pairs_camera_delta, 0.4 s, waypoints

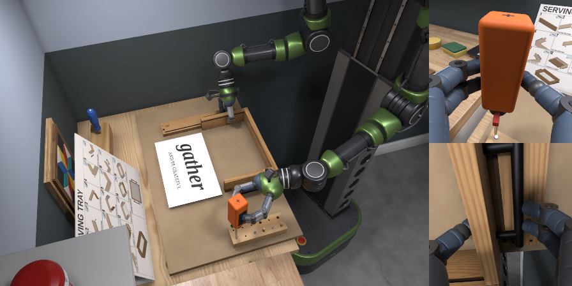R 50 -113 1458, 1 63 77, -28 -74 61, 44, tips 0 -30 145, 12 31 146, -12 32 146. L 71 189 995, -74 60 -30, -66 -55 52, 35, tips 0 28 145, 12 -25 145, -12 -25 145. Base. Camera 1951, -3 -64 -77

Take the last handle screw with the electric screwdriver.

R: position x=+2 y=+4 z=+4 rotation rx=-0.3 ry=+0.3 rz=-0.2 grip=-15 thumb thumb_x=+0 thumb_y=+27 thumb_z=-8 index index_x=+0 index_y=-26 index_z=-7 middle middle_x=+0 middle_y=-27 middle_z=-8 | L: position x=+0 y=+2 z=+4 rotation rx=+0.1 ry=+0.1 rz=-0.1 grip=-15 thumb thumb_x=+0 thumb_y=-38 thumb_z=-18 index index_x=+0 index_y=+27 index_z=-10 middle middle_x=+0 middle_y=+29 middle_z=-12 | base forward=+0 left=+0 turn_left=+0.0
